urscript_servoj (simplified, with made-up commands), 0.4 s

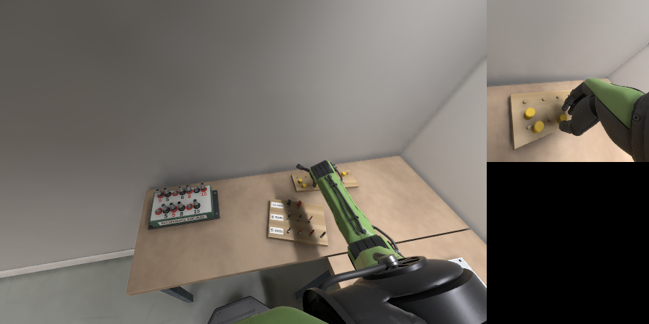R joints 11 33 77 -67 58, 501 -487 50, 1 -2 -100, 53 -85 3, 20, tips 15 29 125, 24 64 125, 7 64 125, -10 40 66. Torso joints 823. Base. Head -17 49. Camera 125 -24 755, 63 -19 -75, -30 -96 0
servoj([0.1834, 0.5677, 1.3455, -1.1654, 1.0073])
rq_move(202)
set_thumb([0.015, 0.029, 0.125])
set_index([0.024, 0.064, 0.125])
set_middle([0.007, 0.064, 0.125])
set_ring([-0.010, 0.040, 0.066])
set_torso([0.823])
set_base([0.000, 0.000, 0.0000])
set_head([-0.3002, 0.8499])

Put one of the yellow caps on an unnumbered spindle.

servoj([0.1783, 0.5577, 1.3023, -1.0944, 0.9830])
rq_move(200)
set_base([0.000, 0.000, -0.0003])
set_head([-0.2972, 0.8503])
